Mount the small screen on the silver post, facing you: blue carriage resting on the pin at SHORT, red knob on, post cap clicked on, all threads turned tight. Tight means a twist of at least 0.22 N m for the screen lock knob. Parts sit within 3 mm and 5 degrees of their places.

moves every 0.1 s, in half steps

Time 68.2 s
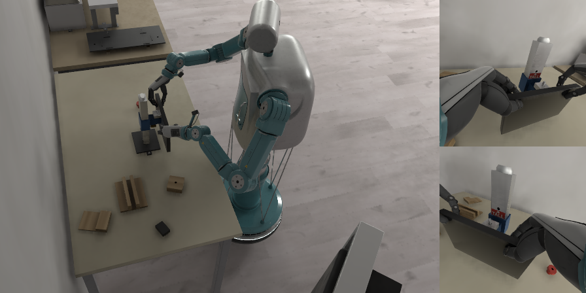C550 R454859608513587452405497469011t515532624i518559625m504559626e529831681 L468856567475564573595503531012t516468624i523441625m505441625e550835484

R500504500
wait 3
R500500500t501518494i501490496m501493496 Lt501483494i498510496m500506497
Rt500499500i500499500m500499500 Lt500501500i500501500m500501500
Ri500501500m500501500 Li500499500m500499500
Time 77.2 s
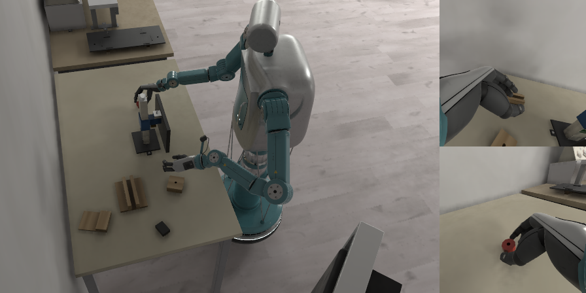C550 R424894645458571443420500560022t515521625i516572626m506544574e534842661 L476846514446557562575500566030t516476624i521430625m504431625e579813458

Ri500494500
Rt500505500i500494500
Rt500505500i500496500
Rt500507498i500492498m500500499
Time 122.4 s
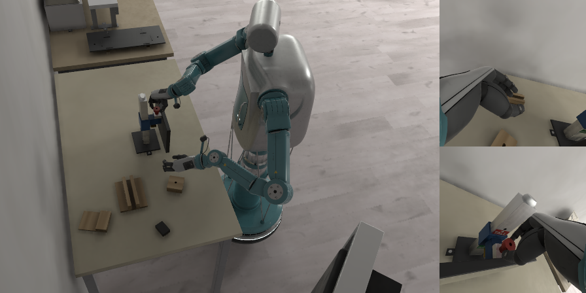C550 R454848590485599504407484533014t514526624i515565625m507545563e504823648 L476846514445557561575500566030t516476624i521430625m504431625e579813458

R497500496502514500500t500499500i500501500
Rt501499500
Rt501499500i500502500
Rt501498500i500502500
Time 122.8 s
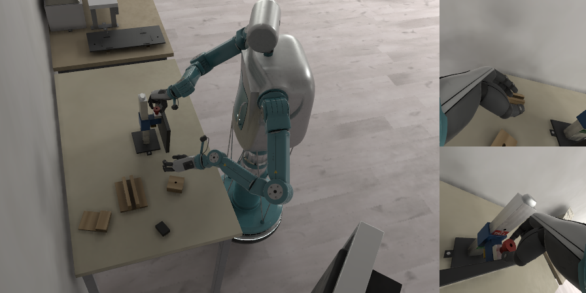C550 R454848589485599505408484536018t514523624i515568625m507545563e504823646 L476846514446557562575500566030t516476624i521430625m504431625e579813458

Rt501496500i500504500
Rt501497500
Ri500503500m500499505
R500500502500494500500i500502500m500499506
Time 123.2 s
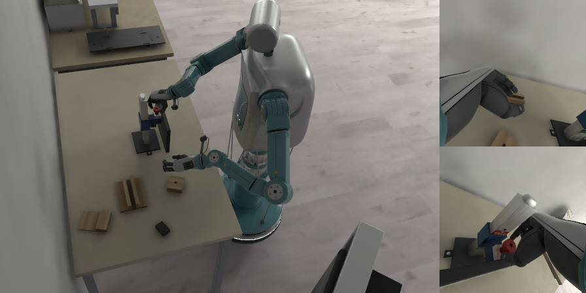C550 R454848589485599505408484535022t515520624i515571625m507544565e504823646 L476846514446557562575500566030t516476624i521430625m504431625e579813458

R500500502500472500500i500502500m500500506
R500500502500448500500i500502500m499500506
R500500502500424500500m499500505
R501500504500410500500m500500504e506472606
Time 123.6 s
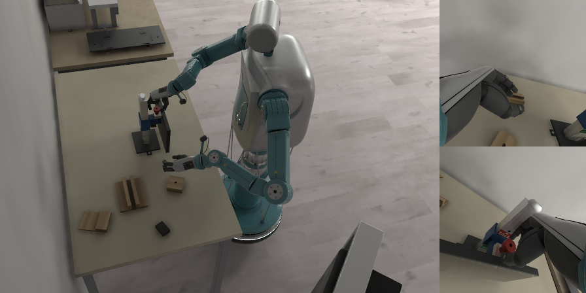C550 R454848589484599499402484493024t515520624i515574625m506543572e505822658 L476846514446557562575500566030t516476624i521430625m504431625e579813458

R501500504500402498500m500500502
R500500502500402498500
R498498502498404498500m500500501
R498500502498406498500
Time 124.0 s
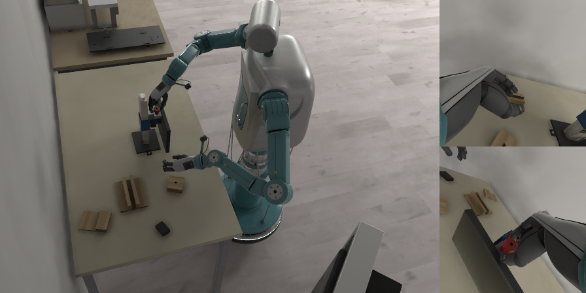C550 R454848590490599490431486429024t515520624i515574625m506543574e506812677 L476846514446557562575500566030t516476624i521430625m504431625e579813458

R494498503498412498500
R494498503498418500500
R494498501498420500500
R496500499498418500500
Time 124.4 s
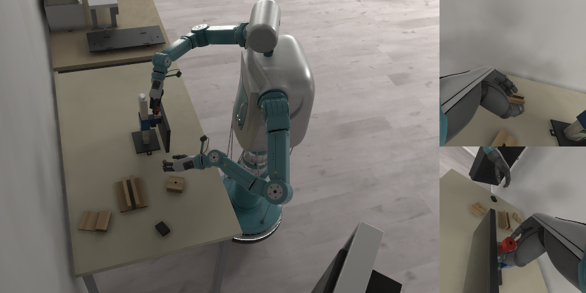C550 R453848590497599486484485402024t515520624i515574625m506543574e501804677 L476846514445557561575500566030t516476624i521430625m504431625e579813458

R496498499500414498500
R497498496500408500500
R499498496498406500500
R500498498498418500500
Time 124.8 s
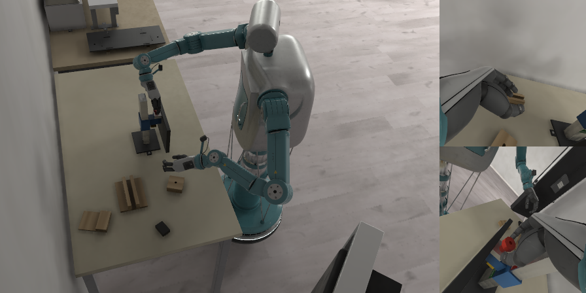C550 R453848590508599485548484414024t515520624i515574625m506543574e493802659 L476846514445557561575500566030t516476624i521430625m504431625e579813458

R500498498500440500500t500503500i500497500
R500500500502470500500t500504500i500496500
Rt500504500i500496500
Rt500504500i500496500
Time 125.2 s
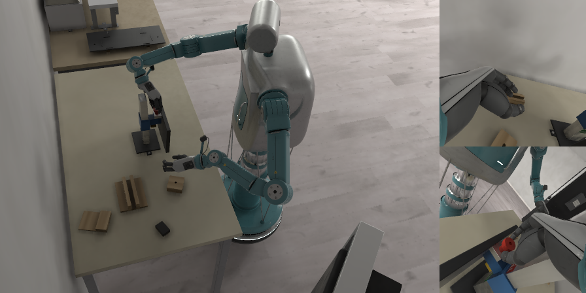C550 R453848590511599487564483425018t515524624i515571625m506543574e490798646 L476846514446557562575500566030t516476624i521430625m504431625e579813458

R500500500502502502500i500496500
R500500500502504502500t500503500i500501500
R500502502500510500500t499500500i500498500
R500502502500532500500t501509498i502489498m500500498
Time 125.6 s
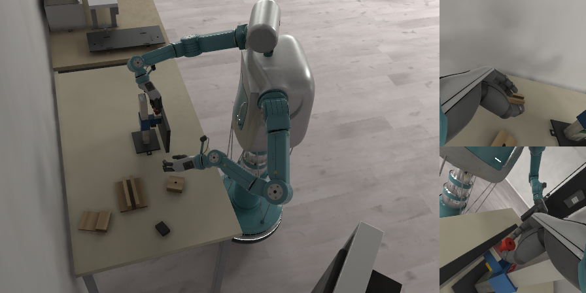C550 R453848589509599488559484420016t515525624i515570625m506543574e490799648 L476846514446557562575500566030t516476624i521430625m504431625e579813458

R500500502500556500500t501514497i502483496m500500497e521522586
R500500502500578500500t502516496i502483495m500500497
R502500502500590500500t503519495i502481494m500500497
R502500502498590500500t504521493i503479493m500500497
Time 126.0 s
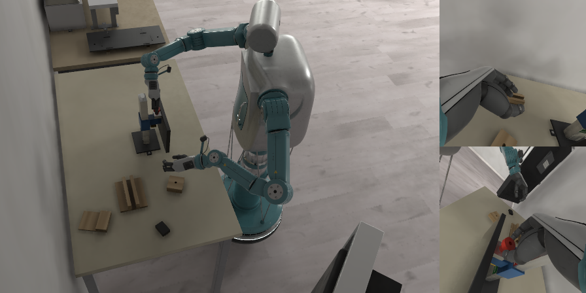C550 R453848590501599486505486401013t514527624i515567625m506543570e497804668 L476846514446557562575500566030t516476624i521430625m504431625e579813458

R502500502498586500500t504524492i503477492m500500497
R504500499498584500500t504525491i504475491m500500497
R506500497498580500500t504525491i504474490m500500497
R505500495498580500500t504524492i504476491m500500497e521530507
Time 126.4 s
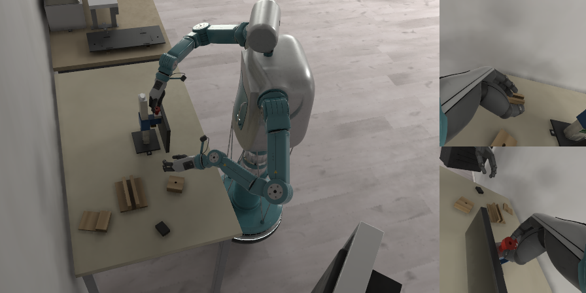C550 R453848590492599488448486416012t514528624i515567625m507544566e503804680 L476846514446557562575500566030t516476624i521430625m504431625e579813458

R505500495498586500500t504523493i503477492m500500497
R501500496498592500500t504520493i503479493
R501500494498596500500t505519494i503481494m500501498
R499500494500598500500t505518495i503483495
